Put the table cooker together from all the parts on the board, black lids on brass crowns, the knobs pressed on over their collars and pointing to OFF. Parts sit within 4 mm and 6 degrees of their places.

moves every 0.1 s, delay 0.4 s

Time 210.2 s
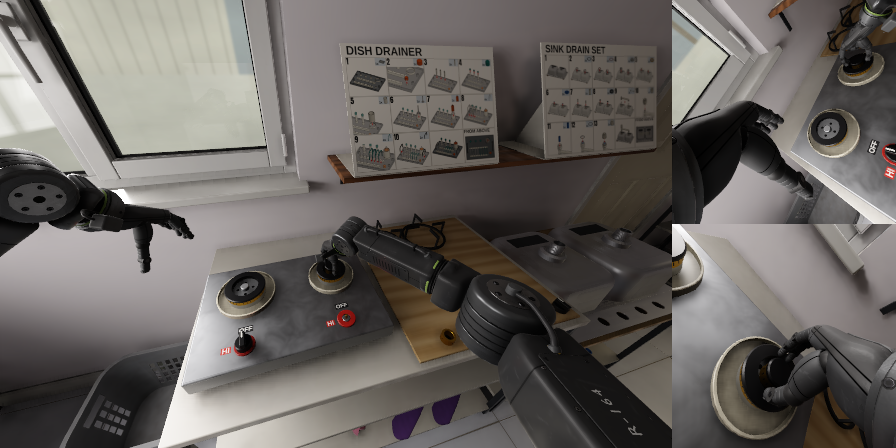C534 R496618374500600501461499592045t513510605i520568605m506568605r491534555l482533550e556569296 L417571335500600500475500403081t513510603i518411604m503410605r489410602l476412586e372559257

R555511468e560504479
R556513467e558503475
R556513467
R557513467
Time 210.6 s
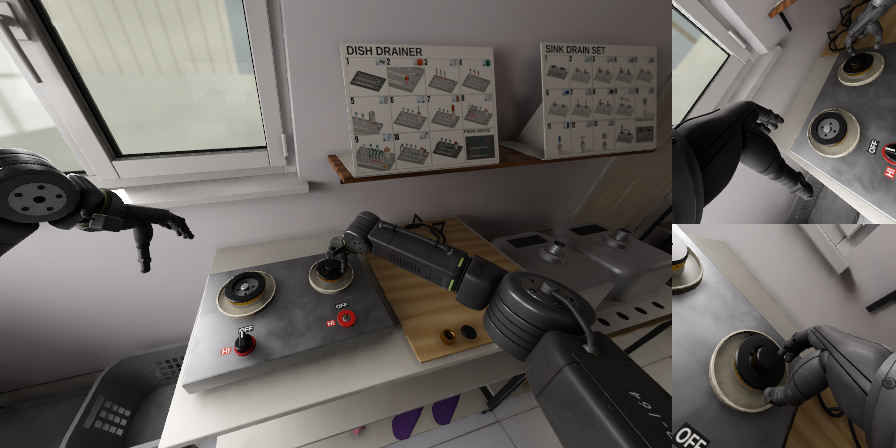C534 R506615368500600502461498592045t513510605i520568605m506568605r491534555l482533550e573568293 L417571335500600500475500403081t513510603i518411604m503410605r489410602l476412586e372559257

R557513468
R557513467
R556513467
R556513467e540498458
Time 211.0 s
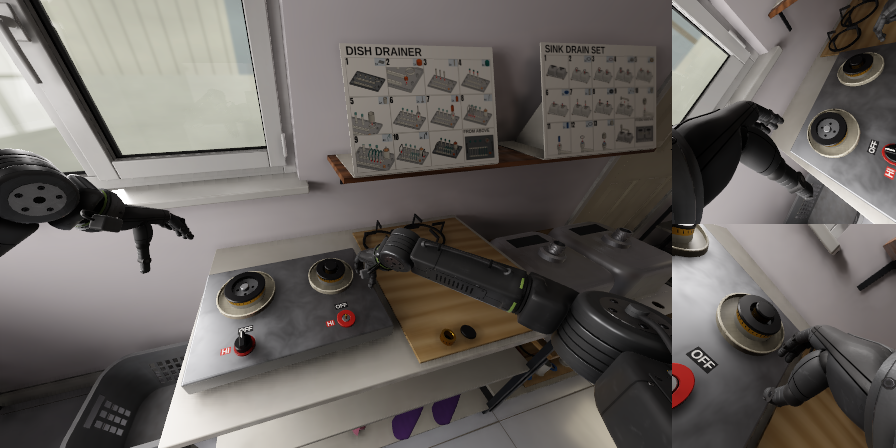C534 R524619357500600502461498592045t513510605i520568605m506568605r491534555l482533550e592570283 L417571335500600500475500403081t513510603i518411604m503410605r489410602l476412586e372559257

R556513468
R556513469
R554513469
R551512471
